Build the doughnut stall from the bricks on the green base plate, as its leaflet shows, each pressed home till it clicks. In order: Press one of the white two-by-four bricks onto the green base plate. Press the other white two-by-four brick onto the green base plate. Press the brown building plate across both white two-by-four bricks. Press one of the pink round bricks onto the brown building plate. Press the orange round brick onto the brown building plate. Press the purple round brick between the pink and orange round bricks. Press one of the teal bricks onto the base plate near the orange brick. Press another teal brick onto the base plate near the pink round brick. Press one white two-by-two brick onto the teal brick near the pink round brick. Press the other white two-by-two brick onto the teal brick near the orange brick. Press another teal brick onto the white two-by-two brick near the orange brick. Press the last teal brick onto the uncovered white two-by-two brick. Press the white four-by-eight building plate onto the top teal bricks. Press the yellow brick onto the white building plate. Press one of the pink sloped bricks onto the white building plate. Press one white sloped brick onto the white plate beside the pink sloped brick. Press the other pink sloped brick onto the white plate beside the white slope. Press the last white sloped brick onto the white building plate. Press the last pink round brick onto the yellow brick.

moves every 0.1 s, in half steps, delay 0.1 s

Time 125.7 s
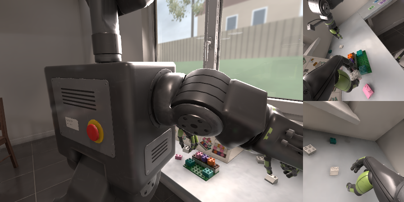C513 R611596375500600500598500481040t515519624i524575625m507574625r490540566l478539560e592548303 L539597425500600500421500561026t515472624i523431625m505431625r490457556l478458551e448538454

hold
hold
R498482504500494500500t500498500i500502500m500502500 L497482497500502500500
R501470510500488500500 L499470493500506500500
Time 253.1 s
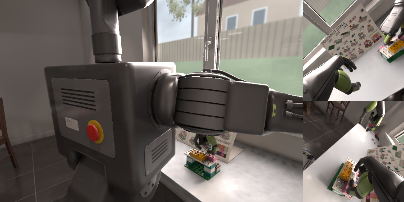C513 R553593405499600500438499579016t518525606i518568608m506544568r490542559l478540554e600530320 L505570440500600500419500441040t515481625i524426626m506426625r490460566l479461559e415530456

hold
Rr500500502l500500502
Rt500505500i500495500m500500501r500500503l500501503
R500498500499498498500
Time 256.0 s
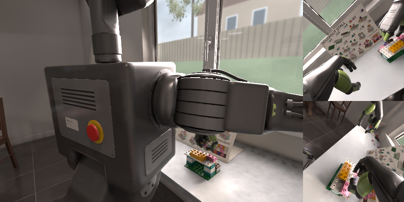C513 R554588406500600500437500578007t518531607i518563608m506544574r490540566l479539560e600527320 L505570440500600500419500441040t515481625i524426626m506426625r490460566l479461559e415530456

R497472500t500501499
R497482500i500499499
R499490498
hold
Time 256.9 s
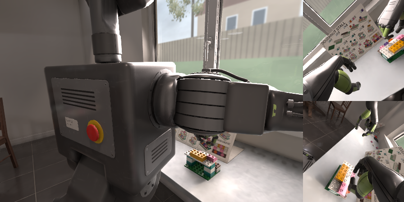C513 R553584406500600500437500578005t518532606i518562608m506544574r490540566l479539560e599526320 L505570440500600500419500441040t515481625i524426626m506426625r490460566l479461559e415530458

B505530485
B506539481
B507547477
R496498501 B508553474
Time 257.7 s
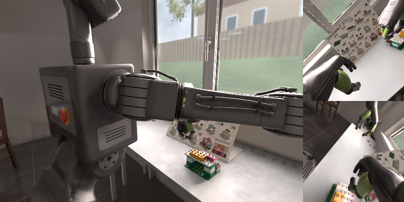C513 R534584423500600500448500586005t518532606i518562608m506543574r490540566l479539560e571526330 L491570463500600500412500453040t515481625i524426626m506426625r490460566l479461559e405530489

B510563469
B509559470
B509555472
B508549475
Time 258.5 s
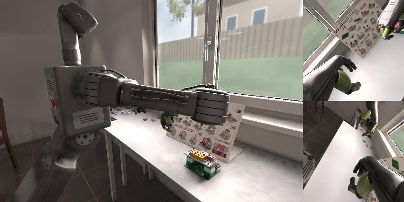C513 R514584445500600500462500592005t518532606i518562608m506544574r490540566l479539560e536526348 L478570491500600499406500467040t515481625i524426626m506426625r490460566l479461559e397530531

hold
hold
hold
hold
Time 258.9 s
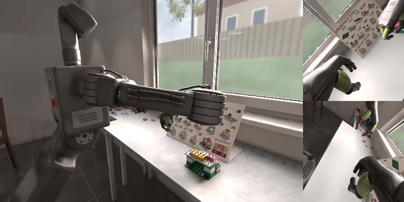C513 R514584445500600500463500593005t518532606i518562608m506544574r490540566l479539560e533526349 L478570491500600500405500468040t515481625i524426626m506426625r490460566l479461559e397530534

hold
hold
Lt500502500i500496500m500502499
Lt500510502i498487502m499516490
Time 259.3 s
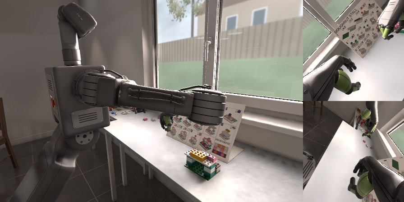C513 R514584445500600500463500593005t518532606i518562608m506544574r490540566l479539560e533526349 L478570492500600500405500468040t515481625i524426626m506426625r490460566l479461559e397530534

Lt500521501i496476501m499525474
Lt500527498i493475498m500527459
Lt500521497i494482496m501515461
Li495492497m501506479
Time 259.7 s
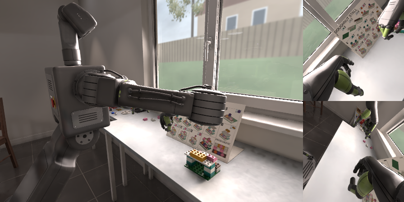C513 R514584445500600500463500593005t518532606i518562608m506544574r490540566l479539560e533526349 L478570492500600500405500468064t515507624i517400626m505456585r490460566l479461559e397530534

Lt500505499m501502492
Lm500500496
Lt500497501i499504501
L498486506t500488501i500512501
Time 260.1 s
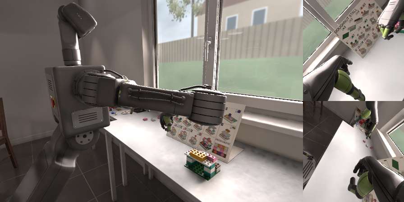C513 R514584445500600500463500593005t518532606i518562608m506544574r490540566l479539560e533526349 L478570492500600500405500468070t515512623i515397625m506457576r490460566l479461559e397530534

L500474519500498500500i500512500
L499484547500496500500t500488500i500508499
L499502573500494500500t500491496i500508489
L497522586500492500500t500489489i501512482
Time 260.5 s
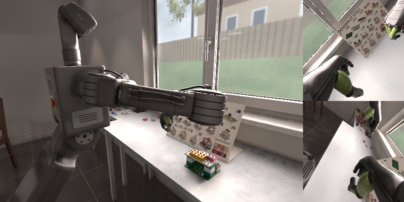C513 R514584445500600500463500593005t518532606i518562608m506544574r490540566l479539560e533526349 L478568501500600500406499465047t515496624i515412624m506456574r490460566l479461559e391528535

L499532592501492498500t501488483i501511484
L500538593501492498500t501491486i501509491
L501540591500492500500t501489491i501510498
L501540588500492500500t501490497i501505500
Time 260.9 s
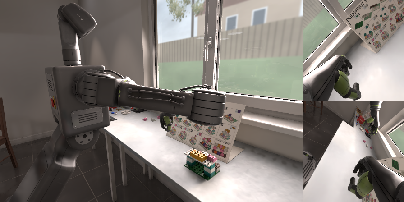C513 R514584445500600500463500593005t518532606i518562608m506544574r490540566l479539560e533526349 L479576521500600499409500459027t516483607i516427608m506456574r490460566l479461559e383530535

L500538590501492498500i501505500
L500538590501490498500t500498500i500503500e491502499
L500540590502490501500
L501538588503492499500t500501500
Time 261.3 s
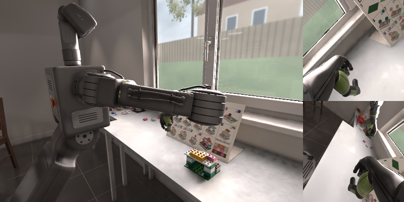C513 R514584445500600500463500593005t518532606i518562608m506544574r490540566l479539560e533526349 L479584539500600499411500454017t517476607i517432608m506456574r490460566l479461559e380531534

L501538588501492498500
L501540588500492500500t500496499i501505498m500500498r500499499l500500499
L501540588500492500500t500499499i500502499m501500500r500499500l500500501
L500544585501492498500t500494498i501505498m500500498r500499499l500500499
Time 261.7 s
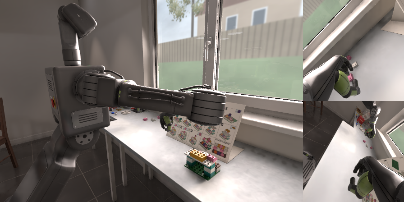C513 R514584445500600500463500593005t518532606i518562608m506544574r490540566l479539560e533526349 L479593559499600499414499449015t517475606i518434607m506456573r490460565l479461559e383533534

L499548583503492499500t500499500i499498501m500500501r500500501l500500501
L500546564503494499500
L500542540501496498500
L500530519
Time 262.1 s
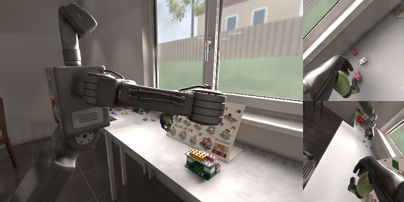C513 R514584445500600500463500593005t518532606i518562608m506544574r490540566l479539560e533526349 L479603575500600500417500445013t517473606i517434608m506457574r490460566l479461559e390538533

L500516507i500499500
hold
L499500497
hold
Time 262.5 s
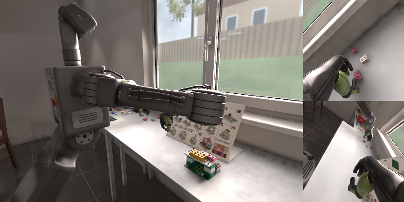C513 R514584445500600500463500593005t518532606i518562608m506543574r490540566l479539560e533526349 L479607577500600500417500444014t517474606i517432608m506456574r490460566l479461560e392540532

hold
hold
L504508498502498501500
L508520498
L507522497e518504497
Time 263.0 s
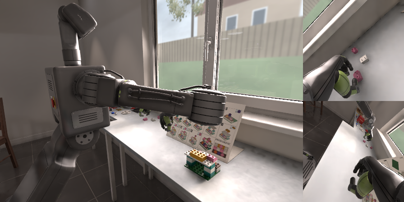C513 R514584445500600500463500593005t518532606i518562608m506544574r490540566l479539560e533526349 L480609577500600500417500444014t517474606i517432608m506456574r490460566l479461560e394541532

L501516498
L498508499
L497506498
L498502499
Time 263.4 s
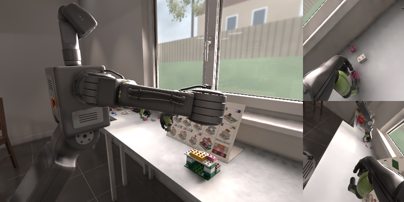C513 R514584445500600500463500593005t518532606i518562608m506543574r490540566l479539560e533526349 L481612577500600500417500444014t517474606i517432608m506456574r490460566l479461560e395541532

hold
hold
Lt501496501i501505500
hold
Li500501500
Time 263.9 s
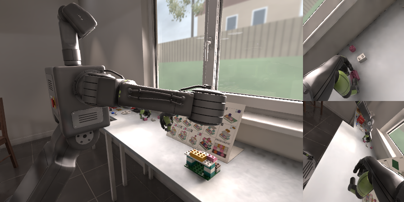C513 R514584445500600500463500593005t518532606i518562608m506544574r490540566l479539560e533526349 L481613577500600500417500444014t517473606i517433608m506456574r490460566l479461560e395542531

Lt500499499i500502498
Lt500497498i500505497m500500498r500500498l500500498
Lt500496498i501507497m500500497r500500497
Lt501497499i501504499m500500497l501500497
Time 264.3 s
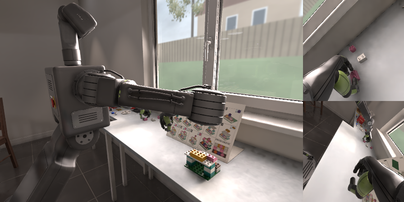C513 R514584445500600500463500593005t518532606i518562608m506544574r490540566l479539560e533526349 L481613577500600500417500444012t517472606i517434607m506456574r490460566l479461559e395542531

Lt501497499m500500497r500500497
Li500503499m500500497r500500497l501500498
Lm500500497l500499498
L499498497
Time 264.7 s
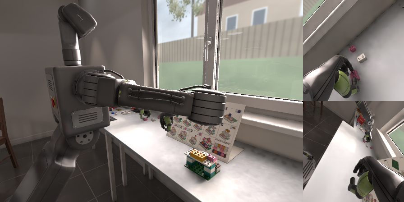C513 R514584445500600500463500593005t518532606i518562608m506544574r490540566l479539560e533526349 L481613577500600500417500444011t517471606i518435607m506456570r491460562l479461556e395542531

Lr499499498l500499499
hold
hold
L498494499
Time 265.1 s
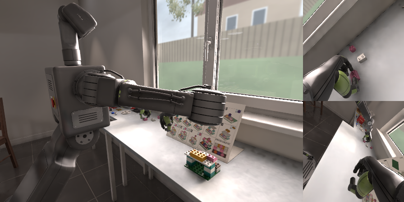C513 R514584445500600500463500593005t518532606i518562608m506544574r490540566l479539560e533526349 L481613577500600500417500444011t518471606i518435607m506456568r490459560l479460555e395542532

L498490499
L499484497t500496499i501504499
L499478497i501505499m500499499r500499499l500500499
L501470491t500495498i501506498m500499498r500499498l500499498
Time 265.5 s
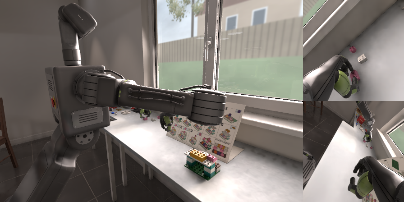C513 R514584445500600500463500593005t518532606i518562608m506544574r490540566l479539560e533526349 L481611576500600500417500444010t518471606i518435607m506456568r490459560l479460554e395541532

L504462479500504500500
L511460453500512500500t500493497i501507497m500500497r500499498l500499498
L517460425500518500500
L520466409500520500500
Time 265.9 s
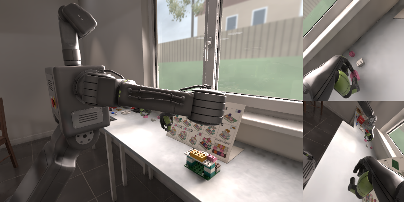C513 R514584445500600500463500593005t518532606i518562608m506544574r490540566l479539560e533526349 L483602567500600501413500450011t517471606i518436608m506456564r490458557l478458552e391538533

L522470402500522500500
L521476400500524500500m500499499r500499499l500500499
L521476400500524500500e508492503
L522478398497524501500
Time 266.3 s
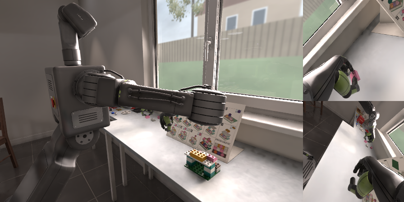C513 R514584445500600500463500593005t518532606i518562608m506544574r490540566l479539560e533526349 L487598548500600501407501464011t517471607i518436608m506455563r490457557l478458551e389537533

L524476399497524501500
L524478399500524500500
L524476399500524500500
L522476398500524500500
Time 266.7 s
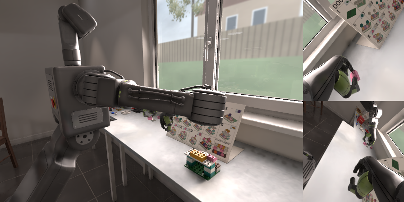C513 R514584445500600500463500593005t518532606i518562608m506544574r490540566l479539560e533526349 L493593526500600501402500481011t517471607i518436608m506455563r490457556l478458551e393537533

L521476400500524500500e541498495
L523478401498524499500e544496495
L523478401498524499500
L521478400499524502500
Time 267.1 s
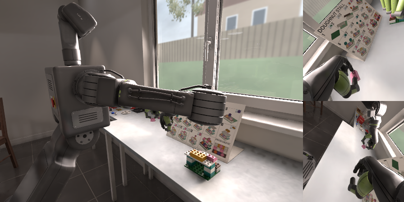C513 R514584445500600500463500593005t518532606i518562608m506544574r490540566l479539560e533526349 L499588502500600501400500502011t517471606i518436608m506455563r490457556l478458551e404537532

L521476400500524500500
L522482398500524500500
L521486400498524499500
L518496416498520499500
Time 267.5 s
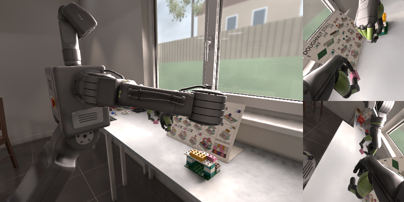C513 R514584445500600500463500593005t518532606i518562608m506544574r490540566l479539560e533526349 L503585483500600501402500517011t517471607i518436608m506455563r490457556l478458551e413537529

L514508438500514500500e541504481
L506516464500508500500
L501514484498504499500
L498510496500502500500
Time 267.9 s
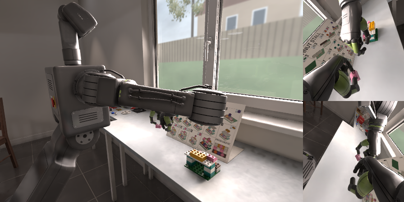C513 R514584445500600500463500593005t518532606i518562608m506543574r490540566l479539560e533526349 L506587471500600500404500527011t517471606i518436608m506455563r490457556l478458551e422539525

hold
L497498501
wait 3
L496498502
hold
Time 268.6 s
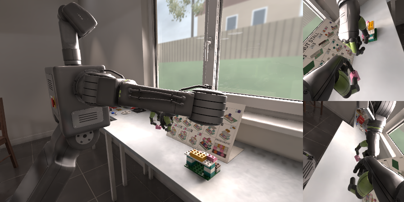C513 R514584445500600500463500593005t518532606i518562608m506544574r490540566l479539560e533526349 L506588471500600501404500527011t517471606i518436608m506455563r490457556l478458551e423539524

hold
hold
B503500496
B510501483
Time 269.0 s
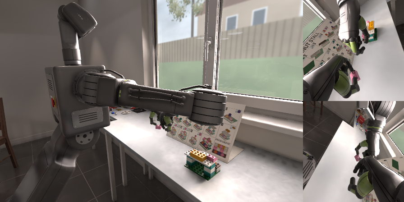C513 R514584445500600500463500593005t518532606i518562608m506544574r490540566l479539560e533526349 L506588471500600501404500528011t517471606i518436608m506455563r490457556l478458551e423539525

B521502465
B530502449
B536503440
B538503437
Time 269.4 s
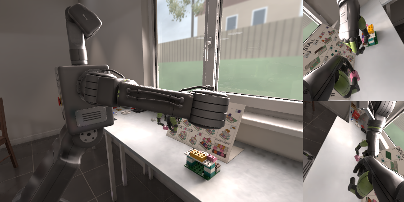C513 R525584440500600500474500597005t518532606i518562608m506544574r490540566l479539560e533526344 L520588467500600501408500538011t517471606i518436608m506455563r490457556l478458551e439539529

B536503441
B529502452
B519502467
B508501485
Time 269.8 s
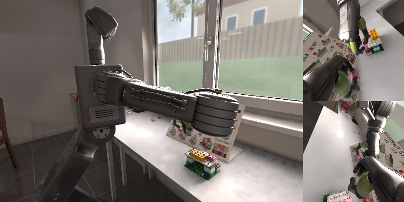C513 R541584431500600500491500600005t518532606i518562608m506544574r490540566l479539560e531526333 L541588458500600501416499554011t517471606i518436608m506455563r490457556l478458551e475539533

hold
hold
hold
hold
